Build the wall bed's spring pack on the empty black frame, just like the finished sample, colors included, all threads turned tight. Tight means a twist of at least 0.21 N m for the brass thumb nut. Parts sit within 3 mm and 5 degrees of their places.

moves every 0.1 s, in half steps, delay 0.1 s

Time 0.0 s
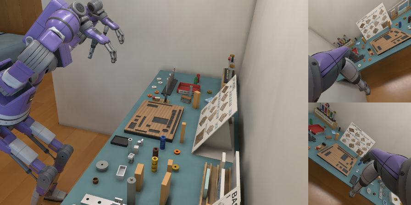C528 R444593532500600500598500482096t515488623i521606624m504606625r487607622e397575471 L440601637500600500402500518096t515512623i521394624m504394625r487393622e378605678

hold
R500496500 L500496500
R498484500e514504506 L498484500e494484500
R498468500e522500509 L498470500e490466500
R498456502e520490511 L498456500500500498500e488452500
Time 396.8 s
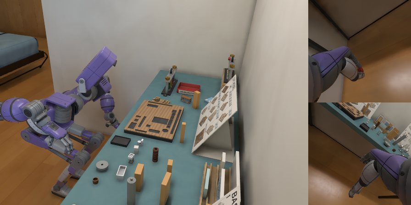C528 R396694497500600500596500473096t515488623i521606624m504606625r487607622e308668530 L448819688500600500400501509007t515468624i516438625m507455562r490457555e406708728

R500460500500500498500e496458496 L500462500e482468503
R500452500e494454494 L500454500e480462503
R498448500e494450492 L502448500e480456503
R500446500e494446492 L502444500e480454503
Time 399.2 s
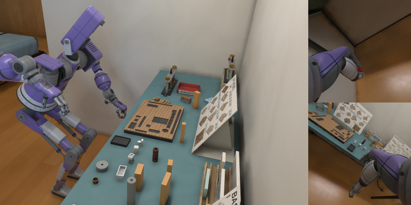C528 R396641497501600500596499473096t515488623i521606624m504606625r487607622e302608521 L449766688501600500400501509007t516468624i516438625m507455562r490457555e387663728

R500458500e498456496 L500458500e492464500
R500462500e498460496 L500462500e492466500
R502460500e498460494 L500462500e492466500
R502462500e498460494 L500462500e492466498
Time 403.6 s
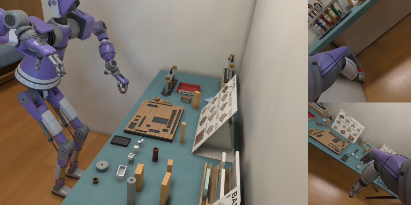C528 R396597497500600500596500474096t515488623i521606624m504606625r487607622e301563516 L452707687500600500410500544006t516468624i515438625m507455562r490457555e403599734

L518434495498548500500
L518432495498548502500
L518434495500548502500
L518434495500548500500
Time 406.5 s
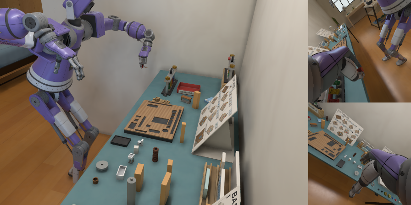C528 R423597490500600500597500474096t515488623i521606624m504606625r487607622e331563508 L492653677500600500526500596006t515468624i515438625m507455562r490457555e439592725

B552500501
B542500501
B529500501
B513500500
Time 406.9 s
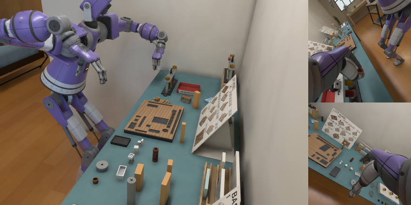C528 R444597484500600500597500474096t515488623i521606624m504606625r487607622e349563503 L512653671499600500526500597006t515468624i515438625m507455562r490457555e457592720

hold
hold
hold
hold
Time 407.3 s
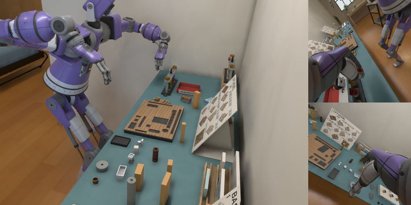C528 R444597484500600500597500474096t515488623i521606624m504606625r487607622e349563503 L513653671500600500526500597006t515468624i515438625m507455562r490457555e457592720

hold
hold
hold
L506500498t501485495i502515495
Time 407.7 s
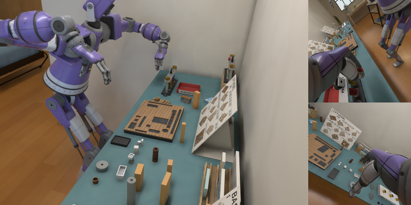C528 R445597484500600500597500474096t515488623i521606624m504606625r487607622e349563503 L513653671500600500526500597006t515468624i515438625m507455562r490457555e457592720

L514500496500502498500t501482494i503518494
L522500493500502496500
L530500491500504496500
L534500491498504496500
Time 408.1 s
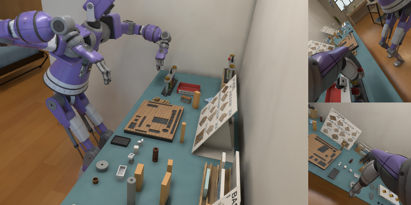C528 R445597484500600500597500474096t515488623i521606624m504606625r487607622e349563503 L518653670502600500528500596006t515467624i516438625m507455562r490457555e459601717

L534500489
L528500491500502498500
L522502493
L516500495
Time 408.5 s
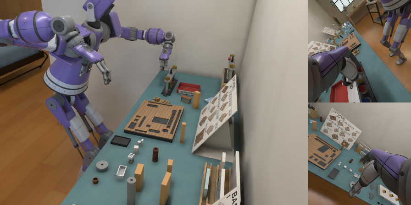C528 R445597484500600500597500474096t515488623i521606624m504606625r487607622e349563503 L523653668503600499529500596006t515467624i516438625m507455562r490457555e464608713

L514500496
L510500498
L506500498
hold
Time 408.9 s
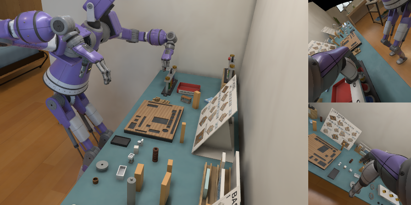C528 R445597484500600500597500474096t515488623i521606624m504606625r487607622e349563503 L526653667503600499529500596006t515467624i516438625m507455562r490457555e466610711

hold
hold
Lt503482494i503518493
hold
L498500500
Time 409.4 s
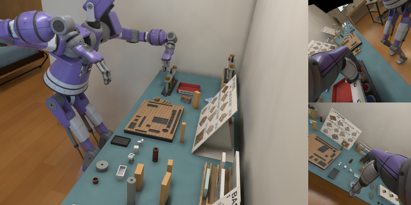C528 R445597484500600500597500474096t515488623i521606624m504606625r487607622e349563503 L526653667503600499529500596006t515468624i516439625m507455562r490457555e466610711

hold
hold
hold
L504500500
L508500498
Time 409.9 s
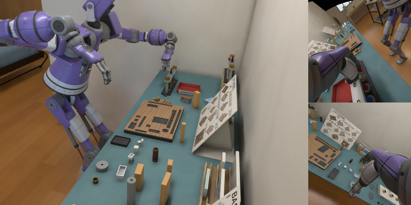C528 R445597484500600500597500474096t515488623i521606624m504606625r487607622e349563503 L526653667503600499529500596006t516468624i516439625m507455562r490457555e466610711

L514500496
L518500495
L520500493
L520500493
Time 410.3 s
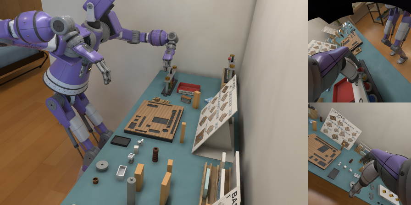C528 R445597484500600500597500474096t515488623i521606624m504606625r487607622e349563503 L529653667503600499529500596006t516468624i516439625m507455562r490457555e469612709

L518500493
L516498495
L512498498
L506500500
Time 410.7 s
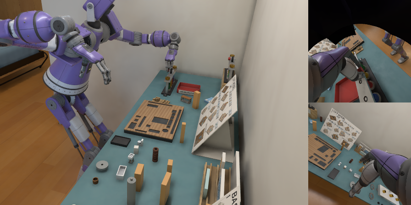C528 R445597484500600500597500474096t515488623i521606624m504606625r487607622e349563503 L532653665503600499529500596006t516468624i516439625m507455562r490457555e472613706

hold
hold
hold
L504498500500500498500
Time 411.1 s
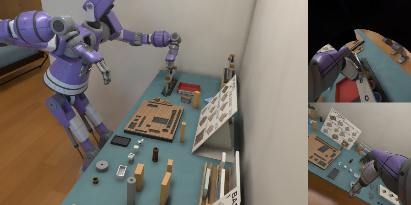C528 R445597484500600500597500474096t515488623i521606624m504606625r487607622e349563503 L533653665503600499529500596006t516468624i516439625m507455562r490457555e473613706

Le500480508
Le500466514
L502498500e500462514
Le502466512
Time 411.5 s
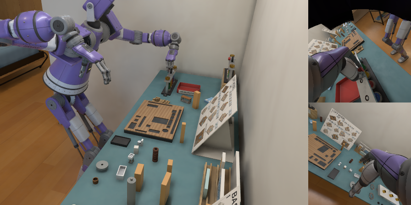C528 R445597484500600500597500474096t515488623i521606624m504606625r487607622e349563503 L533653665503600499530500596006t517468624i516439625m507455562r490457555e473608708

Lt500481494e502468510
hold
hold
hold
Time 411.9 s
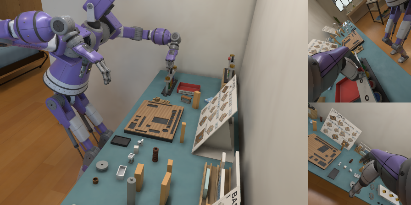C528 R445597484500600500597500474096t515488623i521606624m504606625r487607622e349563503 L533653665503600499530500596006t516467624i516439625m507455562r490457555e473604709

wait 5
Lt500487496i502513496
Lt500496499i501504499
Lt500501500i500499500
Lt500501500i500499500
Lt500502500i500499500
Lt500502500i500498500
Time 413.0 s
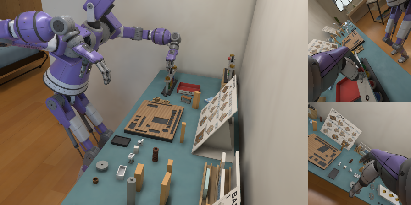C528 R445597484500600500597500474096t515488623i521606624m504606625r487607622e349563503 L533653665504600499529500596009t517470624i516436625m507455562r490457555e473604709

Lt499507500i499494500m500501502r500501502
Li499494500m500501507r500501505
Li499496500m499501508r500503506
Lm499501507r500502506
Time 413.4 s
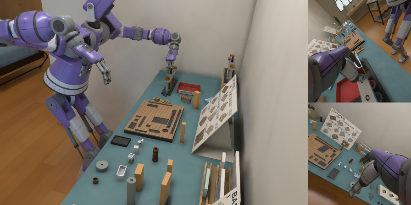C528 R445597484500600500597500474096t515488623i521606624m504606625r487607622e349563503 L533653665504600499529500596018t516476624i515430626m507456569r490460561e473604709

Lm499500505r500501506
Lt499500500m500501503
Lm500500502
Lm500500502
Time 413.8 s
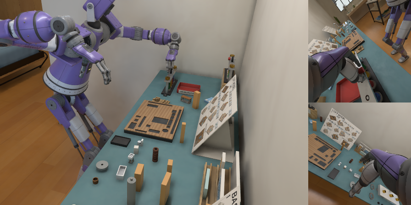C528 R445597484500600500597500474096t515488623i521606624m504606625r487607622e349563503 L533653665504600499529500596018t515476624i515430626m506457574r490460566e473604709

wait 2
L494500502
L484498505
L468494509
L456490513500498502500t500503500i500497500
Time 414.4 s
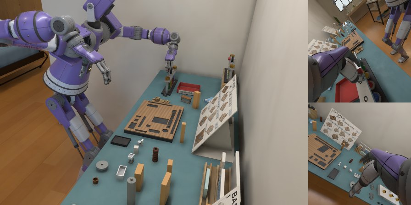C528 R445597484500600500597500474096t515488623i521606624m504606625r487607622e349563503 L530652666504600499529500596018t515476624i515430626m506457574r490460566e470602712

L441484518500494502500t500509500i500492500
L427476522500490502500t500509500i500491500
L415466525500486502500i500494500
L405460527500484502500e409376531
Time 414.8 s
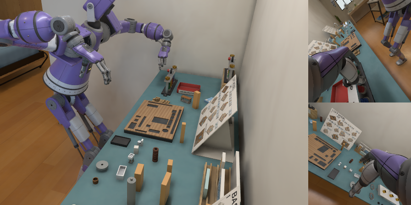C528 R445597484500600500597500474096t515488623i521606624m504606625r487607622e349563503 L515647670503600500523499597031t515485624i515421626m506457574r490460566e456587720

L401456529498482504500
L401458529498480504500
L409462525498480504500
L421464523500484504500
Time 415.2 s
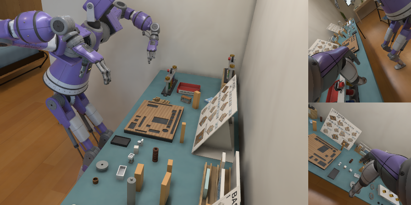C528 R445597484500600500597500474096t515488623i521606624m504606625r487607622e349563503 L495639676501600500509500600032t515486624i515421626m506457574r490460566e437562721

L443474518500488502500
L466486511500494502500
L486494504
hold
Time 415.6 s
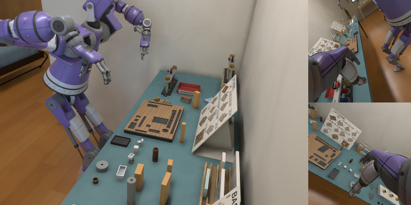C528 R445597484500600500597500474096t515488623i521606624m504606625r487607622e349563503 L486635678500600501504499600032t515486624i515421626m506457574r490460566e427555718

hold
hold
hold
hold
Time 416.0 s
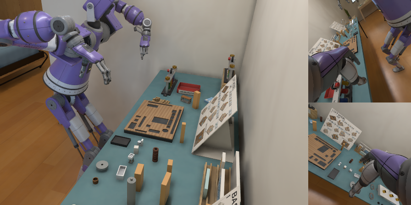C528 R445597484500600500597500474096t515488623i521606624m504606625r487607622e349563503 L486635678500600501504500600032t515486624i515421626m506457574r490460566e427555719

hold
hold
hold
hold
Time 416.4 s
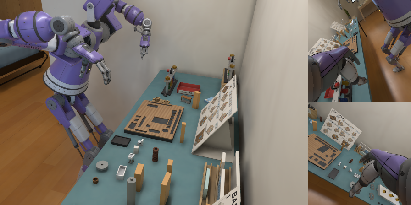C528 R445597484500600500597500474096t515488623i521606624m504606625r487607622e349563503 L486635678500600501504499600032t515486624i515421626m506457574r490460566e427555719

done
